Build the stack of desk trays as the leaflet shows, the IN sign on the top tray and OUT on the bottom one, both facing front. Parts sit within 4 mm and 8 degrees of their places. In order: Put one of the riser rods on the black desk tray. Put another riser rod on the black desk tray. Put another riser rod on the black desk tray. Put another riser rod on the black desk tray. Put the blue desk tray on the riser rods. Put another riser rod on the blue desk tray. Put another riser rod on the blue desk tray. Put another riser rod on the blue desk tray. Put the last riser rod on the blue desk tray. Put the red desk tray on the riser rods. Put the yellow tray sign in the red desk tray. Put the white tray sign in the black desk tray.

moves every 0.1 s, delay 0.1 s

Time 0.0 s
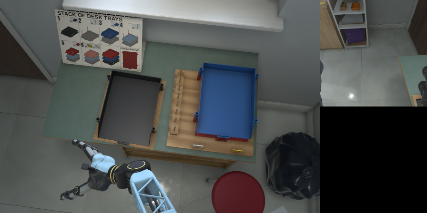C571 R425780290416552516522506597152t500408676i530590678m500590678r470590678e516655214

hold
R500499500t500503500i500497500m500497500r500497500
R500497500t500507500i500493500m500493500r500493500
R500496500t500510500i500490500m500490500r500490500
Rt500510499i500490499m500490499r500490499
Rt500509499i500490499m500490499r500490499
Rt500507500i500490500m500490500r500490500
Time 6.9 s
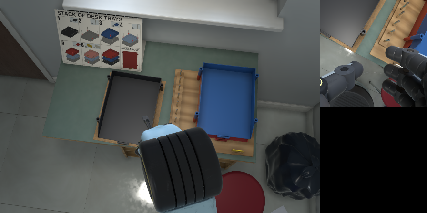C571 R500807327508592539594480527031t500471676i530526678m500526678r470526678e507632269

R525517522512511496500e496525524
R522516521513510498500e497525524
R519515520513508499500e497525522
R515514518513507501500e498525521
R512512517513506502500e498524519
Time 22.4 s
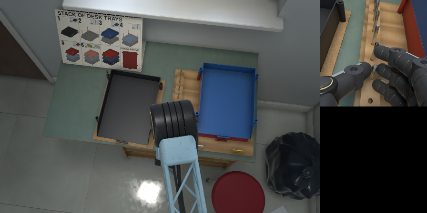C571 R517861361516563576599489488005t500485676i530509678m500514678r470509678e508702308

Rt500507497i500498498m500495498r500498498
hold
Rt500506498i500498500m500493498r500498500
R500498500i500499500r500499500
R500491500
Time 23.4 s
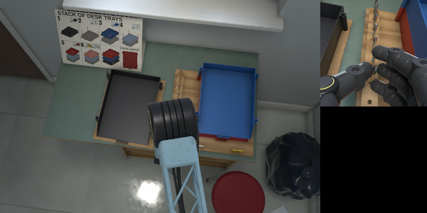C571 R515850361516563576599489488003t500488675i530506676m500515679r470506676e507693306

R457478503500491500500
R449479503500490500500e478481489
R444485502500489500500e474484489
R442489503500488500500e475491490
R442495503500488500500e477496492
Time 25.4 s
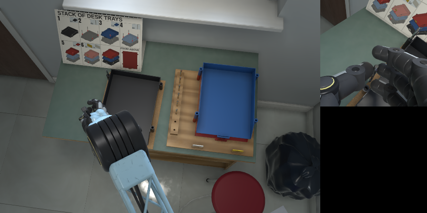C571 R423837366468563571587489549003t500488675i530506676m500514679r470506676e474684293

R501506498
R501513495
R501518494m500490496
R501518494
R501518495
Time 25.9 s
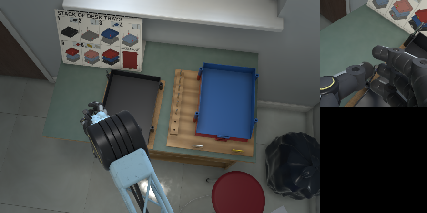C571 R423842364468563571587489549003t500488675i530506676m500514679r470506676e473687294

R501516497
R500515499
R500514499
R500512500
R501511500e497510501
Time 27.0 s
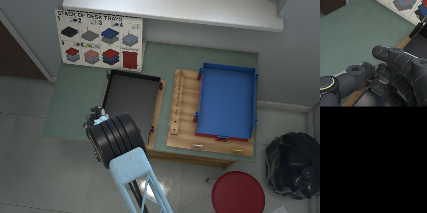C571 R424852363468563571587489549003t500488675i530506676m500514679r470506676e472698296

Rt500499500i500501500m500501500r500501500
hold
Rt500499500i500502500m500501500r500502500
Rt500498500i500502500r500502500
Rt500494499i500506500m500505499r500506500
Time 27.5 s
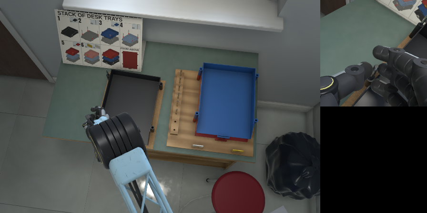C571 R424852363468563571587489549006t500486676i530507676m500516679r470507676e472698296

Rt500491500i500511501m500507499r500511501
Rt500491500i500513501m500507499r500513501
Rm500503499
Ri500505501m500501500r500505501
Rt500498500i500502501r500502501
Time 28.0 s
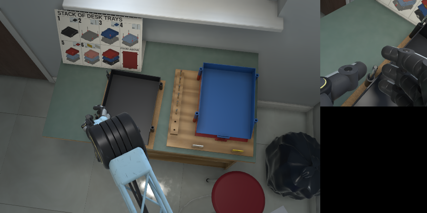C571 R424852363468563571587489549022t500477676i530521677m500523678r470521677e472698296

R500495500
R500487500
R503475501m500499500
R509463501500501500500
R523466502500504500500
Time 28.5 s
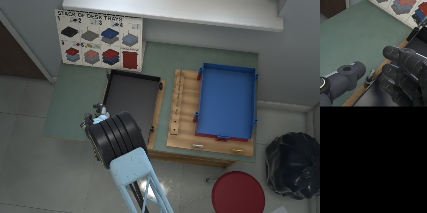C571 R424846363468563571587489549024t500475676i530522678m500523678r470522678e473693296

R541481503500508500500e514478499
R554498505499511500500e515492504
R557504506500512500500
R558505505500512500500
R558505505500511500500
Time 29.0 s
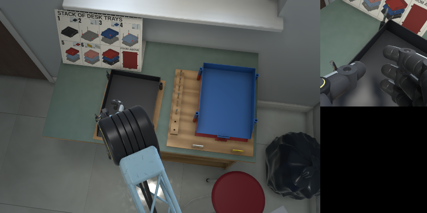C571 R447840365479563575593489535023t500475676i530522678m500522678r470522678e481684296

R558504505500511500500e518501507
R557505505500511499500e518503507
R557504504500512499500e519502507
R557505505500512499500e520502507
R557504506500512500500e521503507
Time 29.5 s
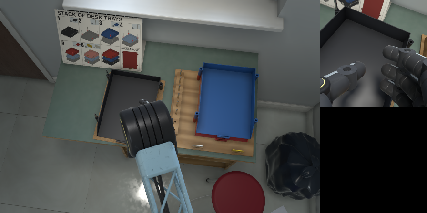C571 R477842367495563577598489516023t500475676i530522678m500522678r470522678e492684300

R557505505500512500500e522504507
R558504505500511500500e524505507
R558504505500511499500e523504506
R553508505500511499500e522508507
R544515504500509500500e518516508
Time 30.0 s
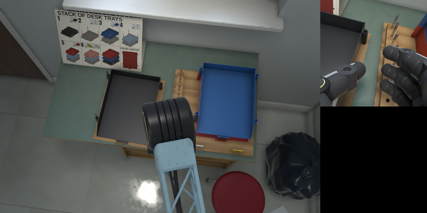C571 R507844370510563577599489496023t500475676i530522678m500522678r470522678e504686304

R532520502500507500500
R516520501
R504514500
R500507500
hold
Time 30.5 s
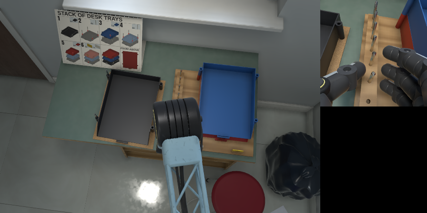C571 R518853371516563576599489488023t500475676i530522678m500522678r470522678e510694307

R500500499
hold
hold
R500508500t500501500i500498500m500498500r500498500
R499515501i500499500m500499500r500499500
R499520500t500504499i500497499m500498499r500497499
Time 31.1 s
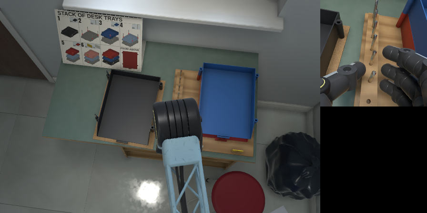C571 R518855371516563576599489488022t500476676i530521678m500522678r470521678e510695307

R499516501501501500500t500502500i500499500m500499500r500499500
R500510500i500498500m500499500r500498500
R500503500i500500501r500500501
hold
Ri500498500m500499500r500498500
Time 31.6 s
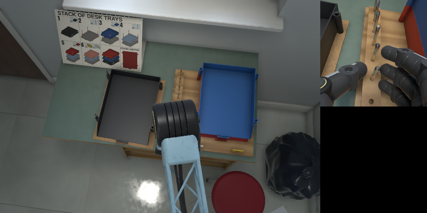C571 R517861371517563576599489487019t500478675i530520678m500520678r470520678e509702309

Rt500504500i500494499m500496500r500494499
Ri500494499m500496500r500494499
Ri500494500m500496501r500494500
Rt500504500i500495500m500495500r500495500
Rt500504500i500495500m500495500r500495500
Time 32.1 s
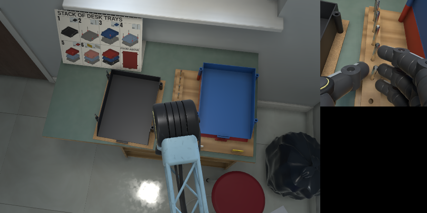C571 R518861371517563576599489487011t500481675i530514678m500516678r470514678e509702309

Rt500504501i500495500m500494500r500495500
Rt500504501i500495500m500499500r500495500
R500500500t500499500i500499500m500498499r500499500
Rt500502498i500500499m500497498r500500499
Rt500505497i500499499m500495498r500499499
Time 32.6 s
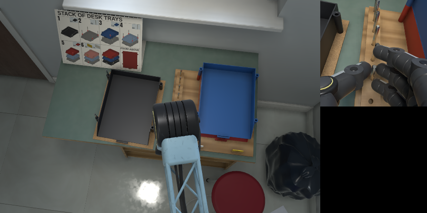C571 R518861371517563576599489487005t500484676i530508678m500513679r470508678e509702309

Rt500507497i500498499m500495498r500498499
Rm500495498
Ri500498499m500494498r500498499
R500499500
R500493500
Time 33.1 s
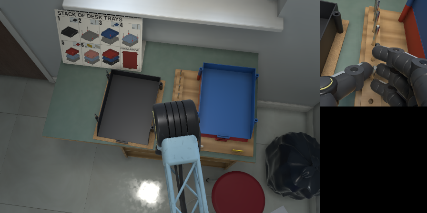C571 R518861371517563576599489487003t500486675i530506677m500513678r470506677e509702309

R500485500m500493498e498486497
R500477500e498478495
R500472501e498473493
R498468505500499500500
R496466510500498500500
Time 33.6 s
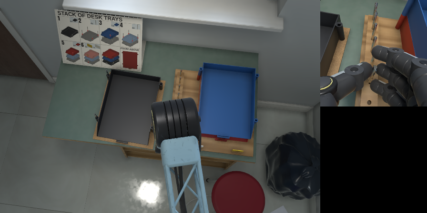C571 R517851372517563576599489487003t500486675i530506676m500513679r470506676e509694307

R492462518500497500500
R489462526500496500500
R484473537500494500500
R481488545500492500500e498498499
R479500549500491500500
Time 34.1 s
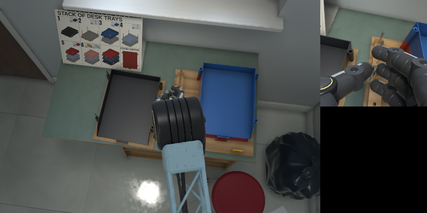C571 R512835384511562577599489495003t500486675i530506676m500513679r470506676e510680302

R478503548500491500500
R481504544500492500500
R484504538500493500500
R488503528500494500500
R492501518500496501500
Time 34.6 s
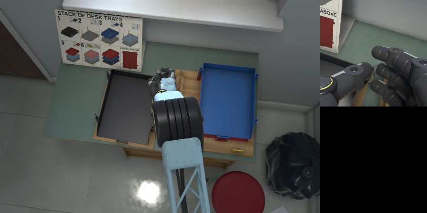C571 R502836407501563578599488508003t500486675i530506676m500513679r470506676e510687305

R496500508
R499500503
hold
hold
R501506497
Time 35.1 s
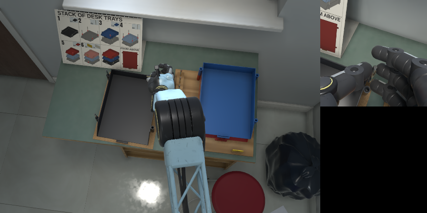C571 R500836410498563578599489511003t500486675i530506676m500513679r470506676e511690306

R500513495
R500519493
R500519494
R500517495e497513503
R500516497
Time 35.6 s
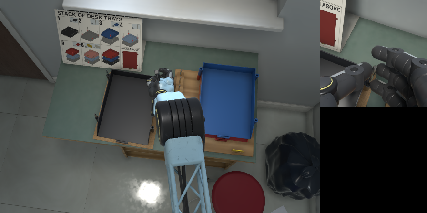C571 R500844408498563578599489511003t500486675i530506676m500513679r470506676e512695307

R500515498
R501514500
R501513500
R500511500
R500506500
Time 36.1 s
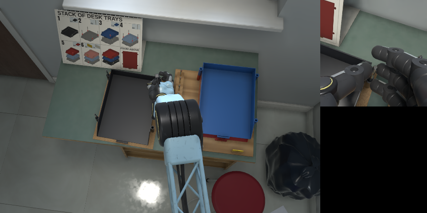C571 R500851408498563578599489511003t500486675i530506676m500513679r470506676e511701309

hold
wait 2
Rt500502499m500496498
Rt500501500m500499500
Rt500499500i500501500m500501500r500501500
Rt500499500
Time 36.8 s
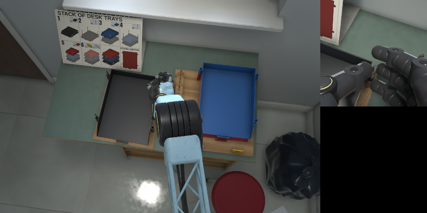C571 R500852408498563578599489511004t500486675i530506676m500514679r470506676e511703309

Rt500499500i500502500m500501500r500502500
Rt500498500i500502500m500501500r500502500
Rt500495499i500506500m500505499r500506500
Rt500491500i500513501m500507499r500513501
Rt500491500i500513501m500507499r500513501
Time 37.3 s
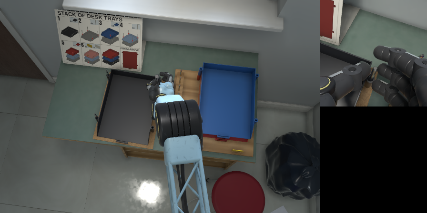C571 R500852408498563578599489511011t500482675i530510676m500517678r470510676e511703309

Rt500494501i500510501m500504500r500510501
Ri500505501r500505501
hold
R500496500
R500488500
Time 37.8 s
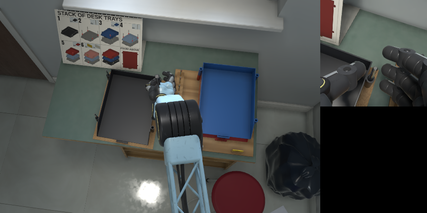C571 R500852408498563578599489511023t500475676i530522678m500522678r470522678e511703309

R502477497
R505466492500502500500
R513470482500505500500e495467491
R522487469500508500500
R529505459500510499500
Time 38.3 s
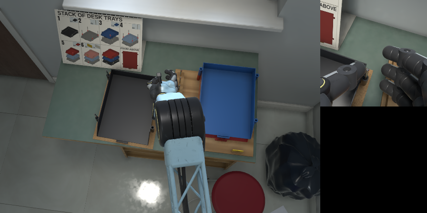C571 R504840402502563578599489507024t500475676i530522678m500522678r470522678e511691306

R532512456500512499500
R529516459500511500500
R524522466500509500500
R516525477500506499500
R508523489e493518504
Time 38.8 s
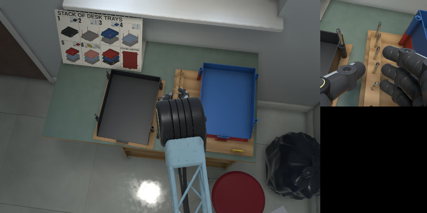C571 R518848383515563577599489490024t500475676i530522678m500522678r470522678e512690306

R502515496e494514503
R500507499500501500500
hold
hold
hold
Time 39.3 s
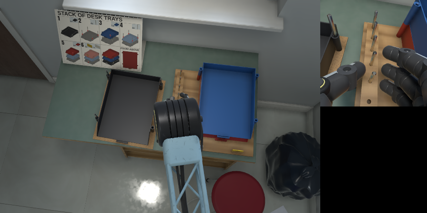C571 R519853381517562576599489488024t500475676i530522678m500522678r470522678e510696308

R501507500
R501515500t500503500i500499500m500498500r500499500
R501519500499500500500t500501500
R500517500m500499500
R501509500t500504499i500498499m500498499r500498499
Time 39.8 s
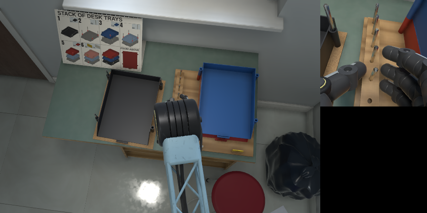C571 R519859382517563576599489488021t500477676i530521678m500521678r470521678e510701309

Rt500501500i500499500m500499500r500499500
Rt500503499i500499500m500498500r500499500
R500500500t500500501m500500501
Rt500503500i500497500m500496500r500497500
Rt500504501i500496501m500495500r500496501
Rt500504500i500496500m500494499r500496500
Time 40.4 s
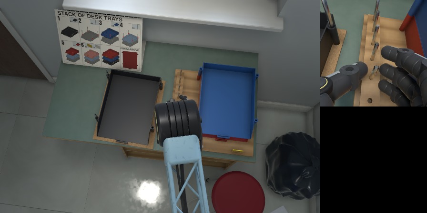C571 R519861381517563576599489488015t500479676i530519678m500518678r470519678e511703309

Rt500504500i500495500m500495500r500495500
Rt500505500i500494500m500495500r500494500
Rt500505500m500496500
Rt500499500i500495500m500499500r500495500
Rt500499500i500494500r500494500
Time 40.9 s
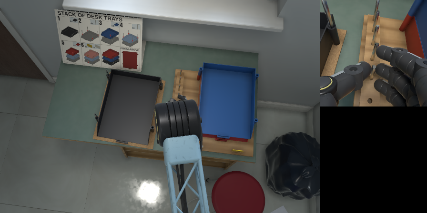C571 R519860381517563576599489488005t500485676i530512678m500513679r470512678e511703309

Rt500504499i500499499m500497499r500499499
Rt500508498i500499499m500496499r500499499
Rt500509496i500499498m500495498r500499498
Rt500507497m500494498
Rt500507497i500498499m500492497r500498499
